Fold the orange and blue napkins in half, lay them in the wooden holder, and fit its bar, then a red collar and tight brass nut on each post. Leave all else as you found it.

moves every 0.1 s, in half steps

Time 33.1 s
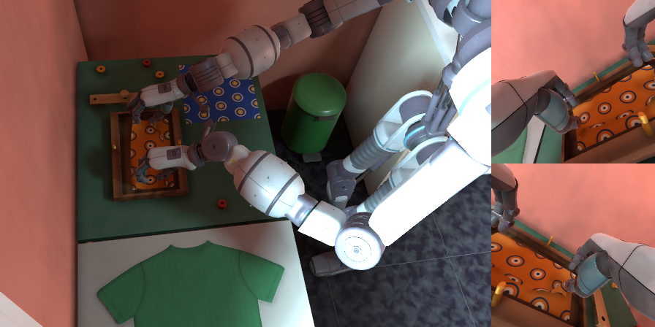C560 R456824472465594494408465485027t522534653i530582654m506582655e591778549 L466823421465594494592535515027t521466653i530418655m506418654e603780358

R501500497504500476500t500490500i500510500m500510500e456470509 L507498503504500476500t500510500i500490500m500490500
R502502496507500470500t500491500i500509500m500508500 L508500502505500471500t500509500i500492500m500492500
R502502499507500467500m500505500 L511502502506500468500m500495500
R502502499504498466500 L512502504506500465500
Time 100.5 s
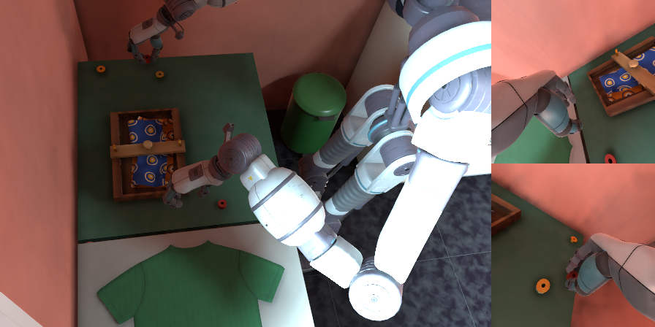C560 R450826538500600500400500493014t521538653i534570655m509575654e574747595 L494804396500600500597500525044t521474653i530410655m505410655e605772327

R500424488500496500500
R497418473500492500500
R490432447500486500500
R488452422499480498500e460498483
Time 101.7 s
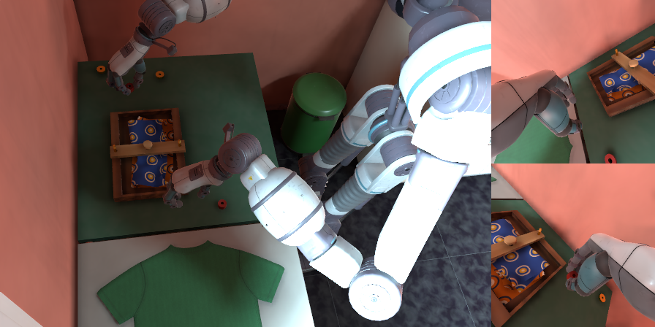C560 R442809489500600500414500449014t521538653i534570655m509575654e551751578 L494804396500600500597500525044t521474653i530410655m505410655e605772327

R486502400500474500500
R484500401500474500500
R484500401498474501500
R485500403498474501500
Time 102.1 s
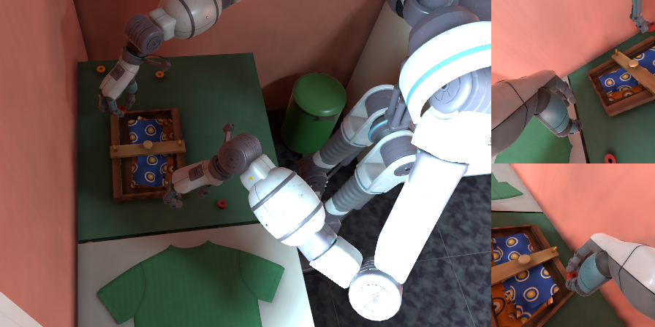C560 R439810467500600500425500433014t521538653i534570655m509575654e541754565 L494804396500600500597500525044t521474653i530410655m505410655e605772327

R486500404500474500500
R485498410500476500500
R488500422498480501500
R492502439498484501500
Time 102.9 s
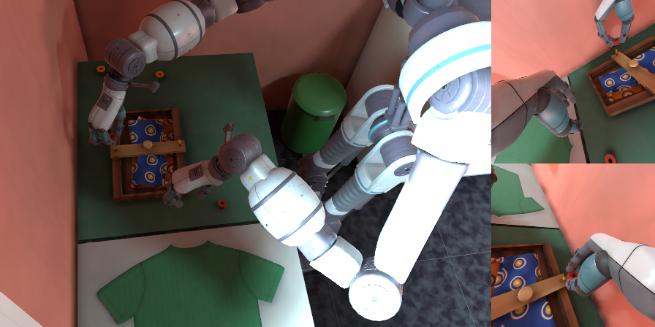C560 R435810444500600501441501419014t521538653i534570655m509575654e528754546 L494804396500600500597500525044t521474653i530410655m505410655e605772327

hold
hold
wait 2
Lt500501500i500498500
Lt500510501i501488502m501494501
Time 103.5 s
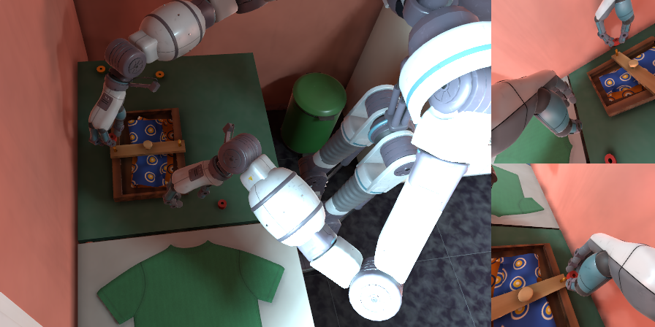C560 R435810444500600500441500419014t521538653i534570655m509575654e529755546 L494804396500600500597500525044t521474653i530409655m505410655e605772326

Lt500523502i502474502m501481502
Lt500533499i503471500m502469501
Lt501527498i503475497m503468499
Lt500518497
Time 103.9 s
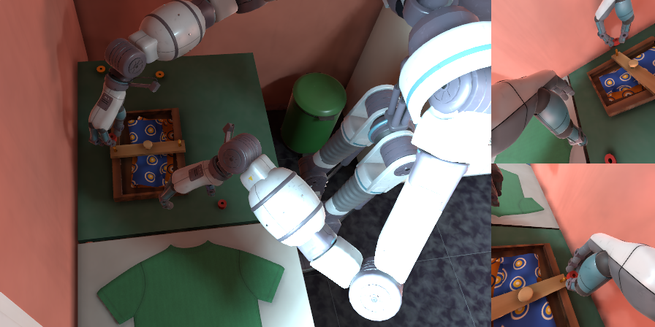C560 R435810444500600500441500419014t521538653i534570655m509575654e529754546 L494804396500600500597500525108t521506654i533377656m508379656e605772326

hold
Li500498499
hold
R503504498t503520494 L504504502500502500500t500496501i500503500m500503499
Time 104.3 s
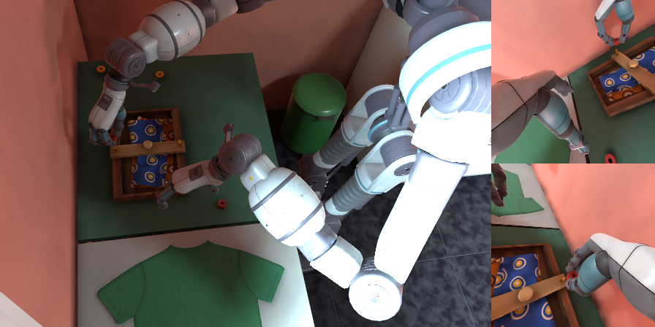C560 R435810444500600500441500419014t521538653i534570655m509575654e529755546 L494804396500600500597500525119t521514652i534373655m509370655e605772326

R513510494 L513510506500506500500t500492502i500504500m500507500
R515516493 L525518510500510500500t500489501i500506499m500509500
R507516496 L535526513500512500500t500489500i500505498m500510500
R499512498 L546534516500516500500t500489500m500511500
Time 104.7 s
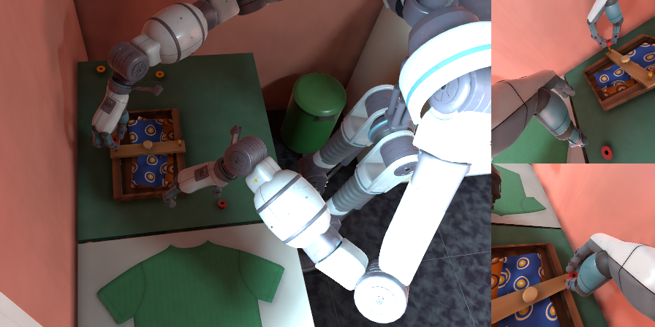C560 R437813443500600500441500419014t521538653i534570655m509575654e530756545 L499807398500600500598500519100t521502653i533383656m509380655e609771325

R494512499 L553542520500520500500t500490500i501504499m500511500
R494510499 L559548522502522499500t500490500i501507500m500511500
R494510499 L559548522502520499500t500489500i500510500m500510500
R496508500 L553544520502516499500t500489500i500511500m500511500e537490483
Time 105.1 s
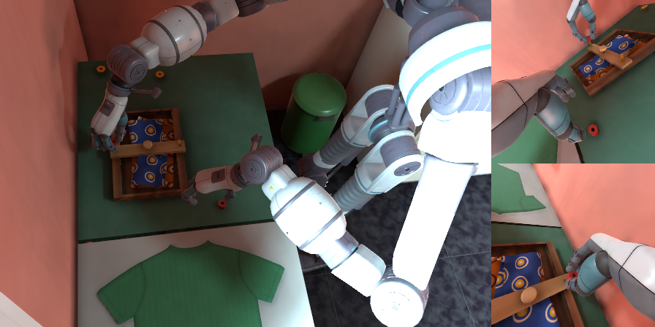C560 R436815443500600500441500419014t521538653i534570655m509575654e530756544 L510817402500600500600500504076t521489653i534391655m509394655e619770321

R497508499 L542538518500510500500t500490500i500510500m500511500
R497508499 L531530511500506500500t500491500i500510500m500511500
R500508500 L523524509t500492500i500511500m500505500
R500506500 L512514504t500498500i500505500m500505500
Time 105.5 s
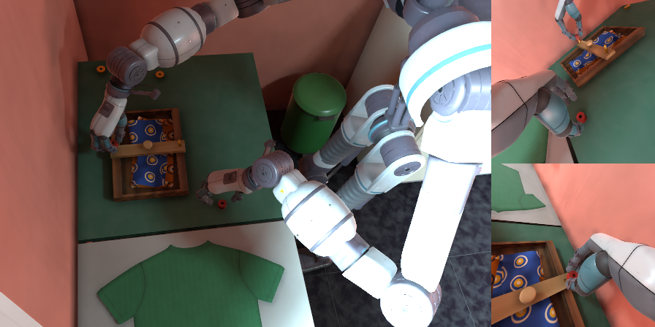C560 R436816443500600500441500419014t521538653i534570655m509575654e530757543 L518823405500600500600500499051t521477653i534405655m509407655e624770320

R500504500 Lt500498500i500505500
R500504500 L501502502t500502500i500501500m500501500
Lt500492499i499505500m500504499
Lt500499500i500501500m500501500
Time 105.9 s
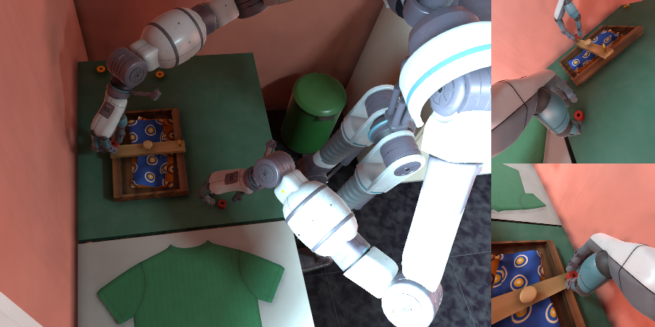C560 R436817443500600500441500419014t521538653i534570655m509575654e530757543 L518824406500600500600500499045t521476653i534409655m509410654e625770321

Lt500497500i500502500m500502500
Lt500501500i501500500m500499500
R500502500500502500500 L499506498
R500504500500508500500 L499518498
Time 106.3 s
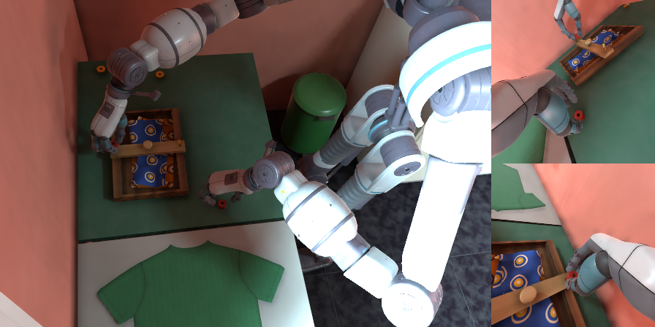C560 R436817443500600500440500420014t521538653i534570655m509575654e530757543 L518825405500600500600500499042t521474653i534411655m509410654e625770321

R501506497500516500500 L499528498
R499506498500522500500 L499530498
R499506498500528500500 L499528498
R500508500500532500500 L500528500
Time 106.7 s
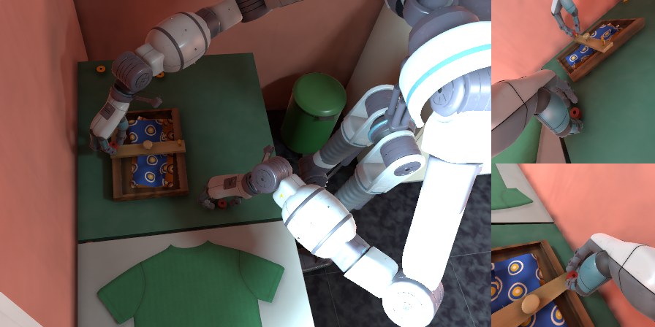C560 R436819442501600500427500431014t521538653i534570655m509575654e532760542 L518831405500600500600500499043t521474653i534411655m509410654e626771322

R500508500500532500500 L500520500t500497500i499504500m500503500
R499506498501532502500 L500510500t500496500i499505500m500505500
R499506498501532502500 Lt500496500i500505500
R502510499501528502500 Lt500496500i500506500m500504500
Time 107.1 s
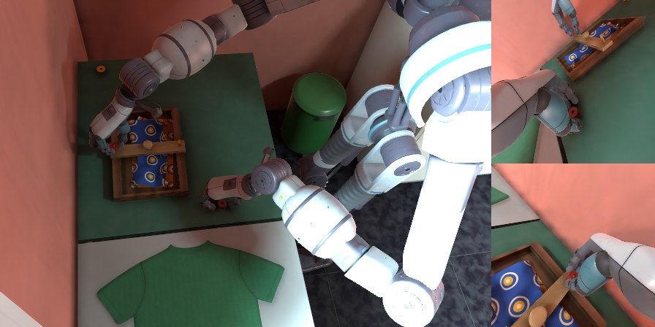C560 R436819442500600500413500450014t521538653i534570654m509575654e536764539 L518833405500600500600500499036t521471653i534413655m509415654e626772323

R500512500500520500500 Lt500496500m500504500
R500512500 Lt500496500i500507499m500504500
Lt500496500i500508499m500504500
Lt500496500m500504500
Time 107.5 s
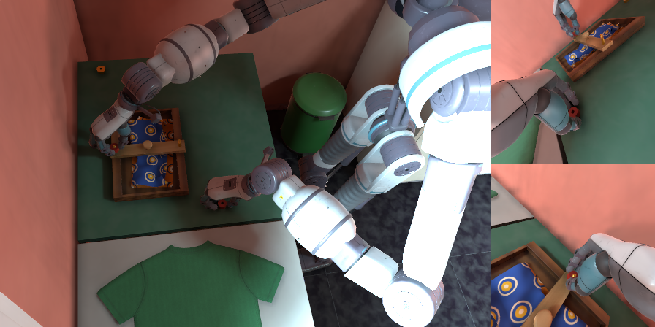C560 R436821442500600500410500456014t521538653i534570654m509575654e537767538 L518833405500600500600500499026t521467653i534420654m509420654e627772322

Lt500496500i500505500m500504500
Lt500496500i500504500m500505500
Lt500496500i500505500m500505500
R497500499 Lt500494500i499506500m500505500
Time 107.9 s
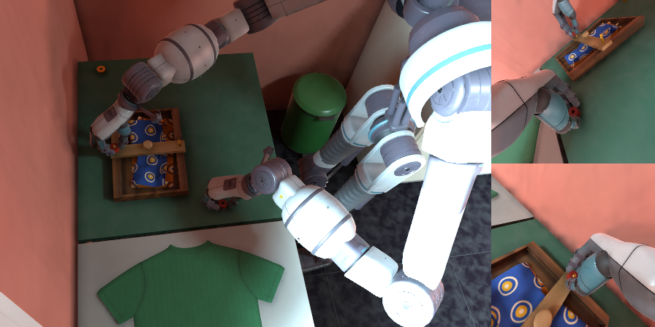C560 R436821442500600500410500456014t521538653i534570654m509575654e537767538 L518833405500600500600500499020t521465654i534425655m509426654e626772323

Rt503520494i498491497m499489495 Lt500493500i499505500m500505500
Lt500498500i500506500m501500500
R499500498 Lt500493498i500503499m500501499
Lt501485496i499505498m500505498
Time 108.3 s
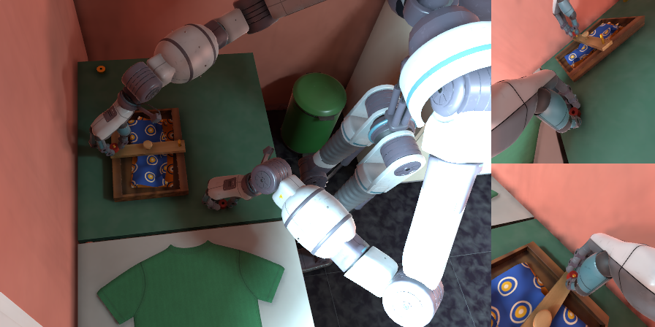C560 R436821442500600500410500456014t522538653i534570655m509575654e537767538 L518833405500600500600500499017t521465654i534428655m509427654e626772322

Lt501478494i498507497m499508497
R499504498 Lt502478493i498509496m499509496
R499508498 Lt502478494i498510497m499509496
R499510498
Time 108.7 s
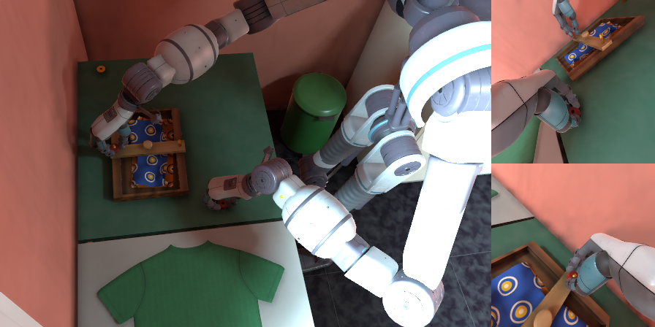C560 R436822442500600500410500456014t522537653i534570655m509575654e537767537 L518833405500600500600500499014t521462653i534428655m509428654e626772322

R499510498t502515496i499493498m499492497 Li498509497
Rt501505499i500498499m500497499
Rt500499500i500501500m500501500
R497502499
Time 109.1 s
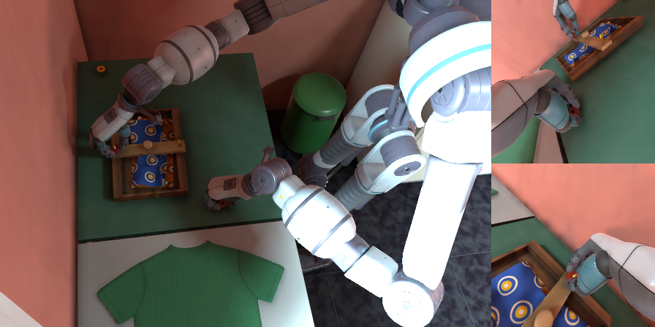C560 R436823442500600500410500456018t521535654i534571655m509576654e537767537 L518833405501600500600499499013t521462654i534429655m509428654e626772322

Ri500501500m500501500
Rt500500499i500501500m500501500
Rt500498500i500503500m500503500
Rt500494500i500509500m500507500
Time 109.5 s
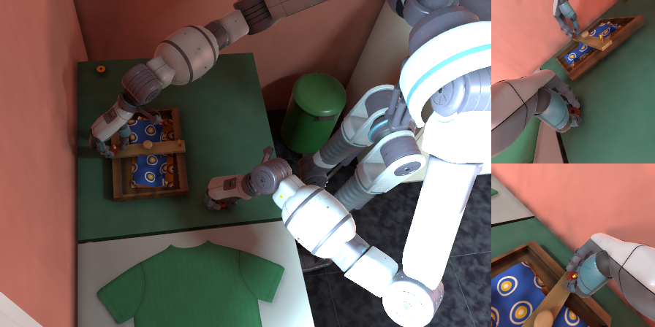C560 R435823442500600500410500456022t521534653i534573655m509578654e537767537 L518833405501600500600499499013t521462654i534429655m508428654e626772322

Rt500491500i500514500m500509500
Rt500491500i500515500m500511500
Rt500495500m500507500
Rt500499500
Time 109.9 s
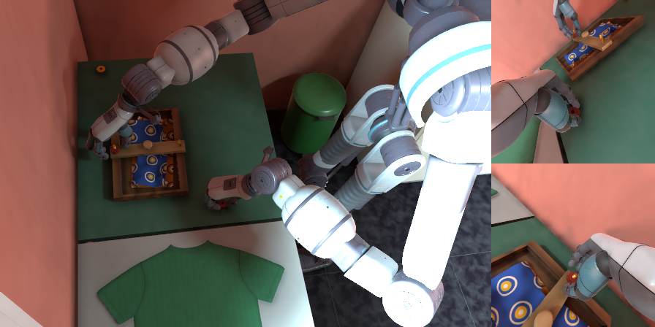C560 R435823442500600500410500456044t521525653i534589655m509589654e537767537 L518833405501600500600499499013t521462654i534429655m508428654e626772322

Rt500501500
hold
Rt500501500
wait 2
R500486500 L499492498
R500468500 L499476498
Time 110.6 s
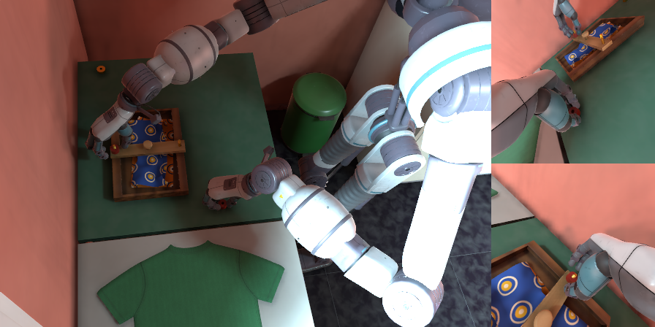C560 R435821442500600500410500456043t521526653i534590655m509590654e537767537 L518831405501600500600499499013t522462654i534428655m508428654e626772322

R497448507 L497452499e490486485
R496440517502502499500 L498434501e483484485
R488448548502506499500 L490420511e471492492
R480466577500510500500 L483420525t500481494m500510496e458504508
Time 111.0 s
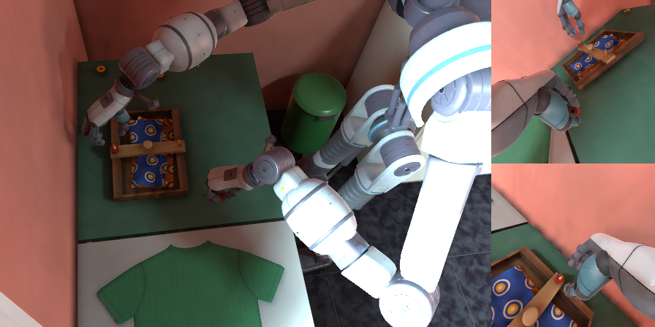C560 R434810449500600501409500458043t521526653i534590655m509590654e535763541 L517817406500600500600500499013t522461653i534428655m508428654e623769320

R474486597499512498500 L464434547500504500500e437520531
R470494602499514498500e511480557 L446454568e422532552
R470504605500514500500 L438480578499504498500
R470502602500514500500 L435494580500504500500
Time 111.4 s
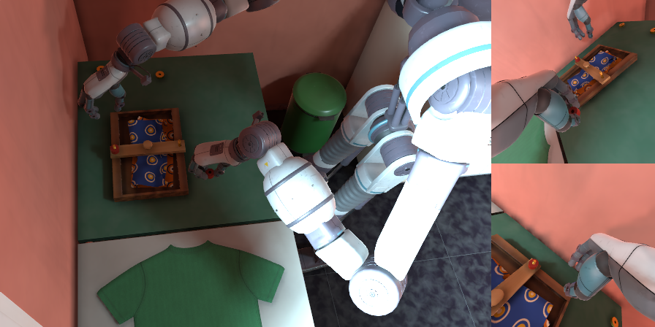C560 R429808467500600500406500466043t521526653i534590655m509590654e538760553 L507809418500600500600500496013t521461653i534428655m509427655e608775330

R473502603500512500500 L435502580500506500500
R473500603500512500500 L438502580500506500500
R472500604500514500500 L438500578e430514569
R472502604500514500500 L440502574501504502500
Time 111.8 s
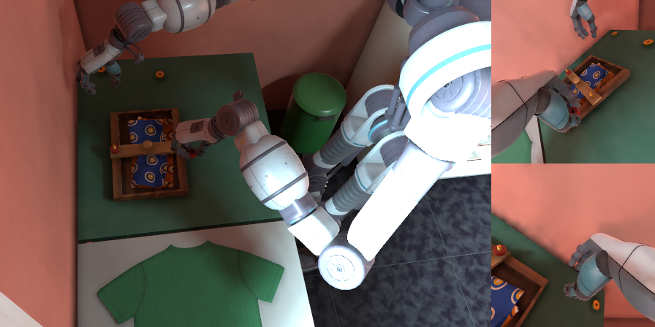C560 R423808489500600500403500475043t521526653i534590655m509590654e541756562 L494809435501600500600499493013t521461653i534428655m509427655e592780346

R473502603500514500500 L448500564501504502500
R473502603502514499500 L460502552
R472500601501512502500e506478534 L472500537501502502500
R471502599501512502500 L480500525
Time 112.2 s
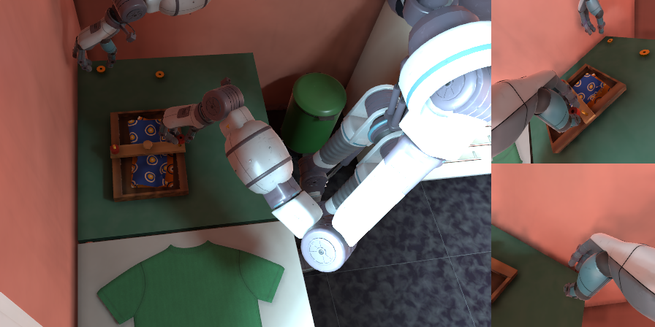C560 R416809514500600500401500486043t521526653i534590655m509590654e543752570 L484809447500600500600500490013t521461653i534428655m509427655e583781357

R477524591500512500500 L490500511
R480544577500510500500 L498500504500500500500
R486560549500506500500 L500502500
R492560522501504502500 Lm499511495
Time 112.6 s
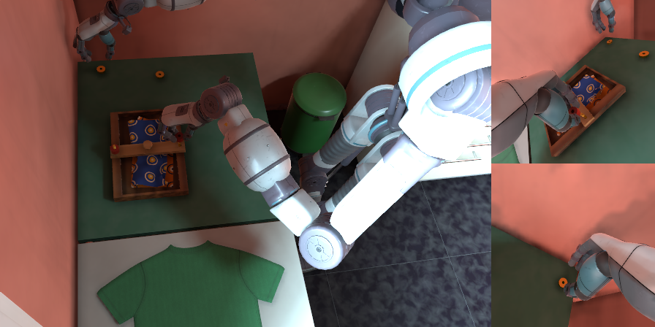C560 R413818527501600499400501492043t521526653i534590655m509590654e545752572 L483809448500600500600500490013t521461653i534428655m509427655e581781358

R499550506
R501534502
R500516500
hold
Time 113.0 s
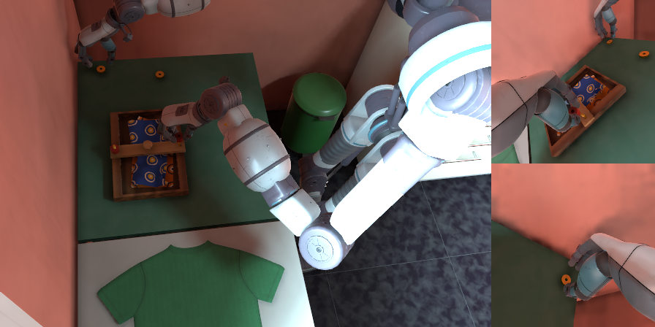C560 R412824528500600500400500492043t521526653i534590655m509590654e545754569 L483809448500600500600500490013t521461653i534428655m508428655e581781358

hold
hold
hold
hold
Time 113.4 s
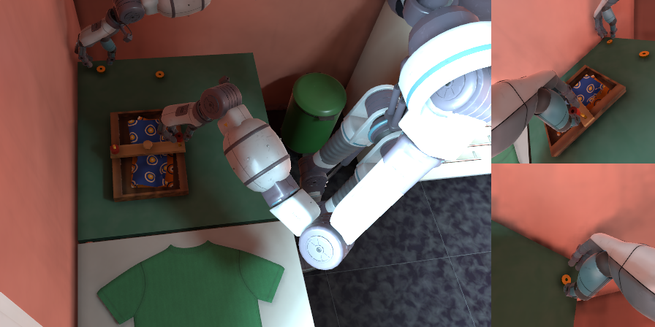C560 R412824528500600500400500492043t521526653i534590655m509590654e545754569 L483809448500600500600500490013t521461653i534428655m508428655e581781358

R502502499
hold
hold
hold
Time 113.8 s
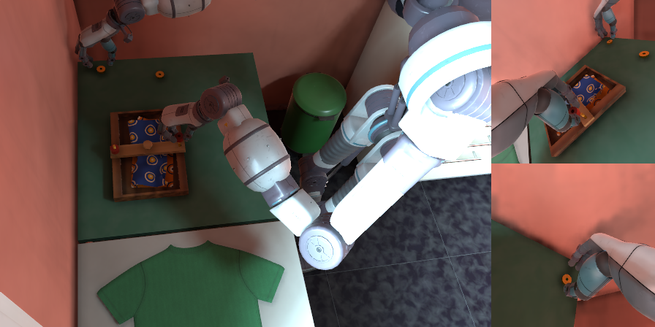C560 R413824528500600500400500492043t521526653i534590655m509590654e545755569 L483809448500600500600500490013t521461653i534428655m508428655e581781358

R501510502 L506506510
R503524501 L510512520
R503532501 L507516515
R500530500 L499512503
